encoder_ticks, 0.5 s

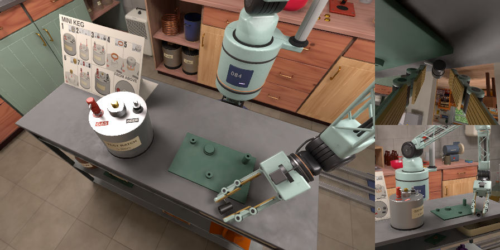R joints -30 57 119 77 -57 -4, 791 125 30, 61 -59 -53, 70 72 0, 51. Torso joints 153. Camera 960 50 671, -53 -22 -82, -40 92 1
1703,2698,3406,2921,1397,2003,51,153

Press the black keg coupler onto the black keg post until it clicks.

1703,2698,3406,2921,1397,2003,16,153
